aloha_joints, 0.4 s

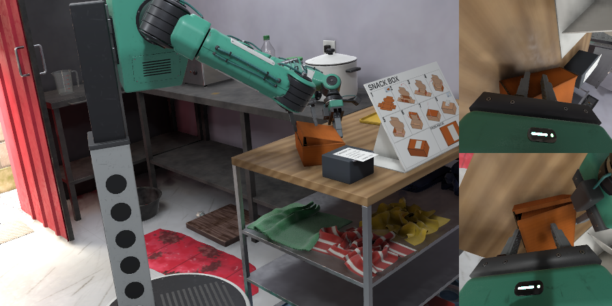R joints 55 13 -79 88 45 -91 -3, 568 17 95, 18 -5 -98, 95 -26 18, 64. L joints 61 9 -83 42 111 -63 1, 679 -23 43, -18 -63 -76, -21 -73 65, 24. Torso joints 767. Base. Camera -141 -1699 629, 23 92 -32, 96 -27 -10
[1.059, 0.157, -1.441, 0.742, 1.944, -1.094, 0.025, 0.22, 0.963, 0.222, -1.374, 1.544, 0.789, -1.583, -0.046, 0.58, 0.767, 0.000, 0.000, 0.000]

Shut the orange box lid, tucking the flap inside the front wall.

[1.059, 0.160, -1.441, 0.747, 1.943, -1.090, 0.029, 0.22, 0.956, 0.225, -1.363, 1.558, 0.813, -1.595, -0.043, 0.80, 0.767, 0.000, 0.000, 0.000]
